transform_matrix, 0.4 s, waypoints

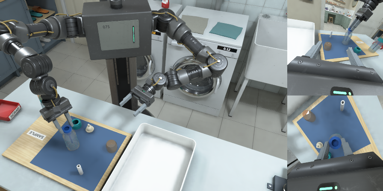R 600 -268 154, 23 20 -95, 63 -78 -1, 39. L 525 7 148, 62 -77 -17, -78 -63 0, 82. Base. Camera 1243 -16 920, -71 9 -69, 14 99 -1
right matrix: 0.741 0.630 0.235 0.600 0.598 -0.777 0.199 -0.268 0.307 -0.007 -0.952 0.154; gripper: 0.039
left matrix: 0.112 -0.780 0.616 0.525 -0.134 -0.626 -0.768 0.007 0.985 0.004 -0.175 0.148; gripper: 0.082
base: 0.000 0.000 0.000

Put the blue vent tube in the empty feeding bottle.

right matrix: 0.748 0.619 0.239 0.600 0.588 -0.786 0.194 -0.268 0.308 -0.005 -0.952 0.149; gripper: 0.053
left matrix: 0.112 -0.780 0.616 0.525 -0.134 -0.626 -0.768 0.007 0.985 0.003 -0.174 0.148
base: 0.001 0.000 -0.001
